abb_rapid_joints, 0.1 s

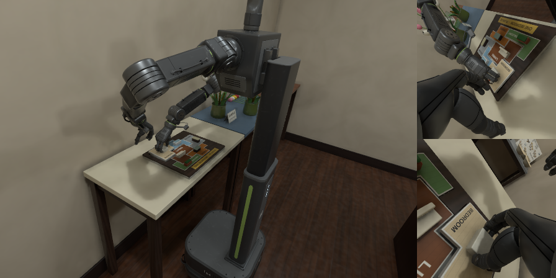R joints 45 2 -96 68 47 -34 -17, 386 148 55, 19 -7 -98, -2 100 -7, 37, tips 13 15 105, 20 64 105, 5 64 106, -8 36 47, -18 35 43. L joints 38 84 -78 115 97 -28 -82, 360 312 186, 30 10 -95, -3 99 10, 61, tips 13 -2 105, 20 -76 106, 6 -76 105, -8 -34 55, -18 -33 50. Torso joints 923. Base. Camera -329 949 712, 43 -77 -48, -85 -52 8
T_ROB_R: MoveAbsJ [44.6,1.7,-96.4,67.6,46.7,-34.2,-17.1], vmax, fine, tool0;
T_ROB_R: g_MoveTo 37.2;
T_ROB_R: Set_thumb [13.1,14.6,104.7];
T_ROB_R: Set_index [20.2,64.5,105.0];
T_ROB_R: Set_middle [4.6,64.3,105.5];
T_ROB_R: Set_ring [-8.4,36.0,46.8];
T_ROB_R: Set_little [-18.2,35.4,43.0];
T_ROB_L: MoveAbsJ [37.7,84.1,-78.4,115.1,97.2,-27.6,-82.0], vmax, fine, tool0;
T_ROB_L: g_MoveTo 60.6;
T_ROB_L: Set_thumb [13.0,-2.4,104.7];
T_ROB_L: Set_index [20.0,-75.6,105.5];
T_ROB_L: Set_middle [5.6,-75.7,105.5];
T_ROB_L: Set_ring [-8.3,-33.7,55.3];
T_ROB_L: Set_little [-18.2,-32.9,50.1];
Set_torso [922.9];
Set_base [0.0,0.0,0.0];

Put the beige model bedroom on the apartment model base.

T_ROB_R: MoveAbsJ [45.7,0.8,-96.9,64.3,57.4,-33.0,-24.3], vmax, fine, tool0;
T_ROB_R: g_MoveTo 22.1;
T_ROB_R: Set_thumb [14.7,33.2,100.7];
T_ROB_R: Set_index [19.7,55.4,103.4];
T_ROB_R: Set_middle [5.0,54.9,102.9];
T_ROB_R: Set_ring [-8.6,35.3,47.2];
T_ROB_R: Set_little [-17.9,35.4,43.1];
T_ROB_L: g_MoveTo 60.5;
T_ROB_L: Set_thumb [13.1,-2.5,104.7];
T_ROB_L: Set_index [20.0,-75.8,105.5];
T_ROB_L: Set_middle [5.6,-75.9,105.5];
T_ROB_L: Set_ring [-8.3,-33.7,55.4];
T_ROB_L: Set_little [-17.7,-32.9,49.5];
Set_base [-0.1,0.1,0.0];
